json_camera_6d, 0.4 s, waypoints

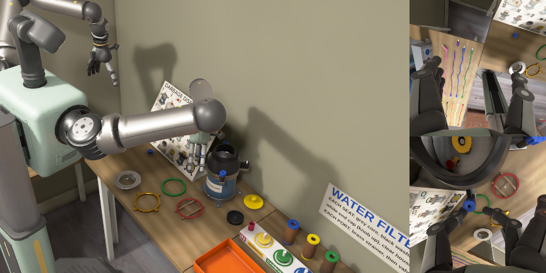R -28 74 1562, -8 78 62, -8 61 -79, 28, tips 0 -29 146, 23 102 129, 0 16 145, -23 103 129. L -442 -261 1706, -7 80 60, 76 43 -48, 126, tips 0 76 145, 23 -74 147, 0 -74 147, -23 -74 147. Base. Camera 1201, 7 -79 -60
{"right": {"position": [-0.028, 0.074, 1.562], "rotation": [0.993, 0.113, -0.014, -0.080, 0.611, -0.788], "gripper": 0.028, "thumb": [0.000, -0.029, 0.146], "index": [0.023, 0.102, 0.129], "middle": [0.000, 0.016, 0.145], "ring": [-0.023, 0.103, 0.129]}, "left": {"position": [-0.442, -0.261, 1.706], "rotation": [0.643, -0.420, 0.640, 0.762, 0.431, -0.483], "gripper": 0.126, "thumb": [0.000, 0.076, 0.145], "index": [0.023, -0.074, 0.147], "middle": [0.000, -0.074, 0.147], "ring": [-0.023, -0.074, 0.147]}, "base": [0.000, 0.000, 0.000]}

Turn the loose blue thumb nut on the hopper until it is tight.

{"right": {"position": [-0.009, 0.077, 1.563], "rotation": [0.993, 0.114, -0.021, -0.085, 0.604, -0.793], "gripper": 0.020, "thumb": [0.000, -0.022, 0.144], "index": [0.023, 0.102, 0.129], "middle": [0.000, 0.022, 0.147], "ring": [-0.023, 0.102, 0.129]}, "left": {"position": [-0.442, -0.261, 1.708], "rotation": [0.643, -0.420, 0.640, 0.762, 0.431, -0.483], "gripper": 0.126, "thumb": [0.000, 0.076, 0.145], "index": [0.023, -0.074, 0.147], "middle": [0.000, -0.074, 0.147], "ring": [-0.023, -0.074, 0.147]}, "base": [0.000, 0.000, -0.001]}
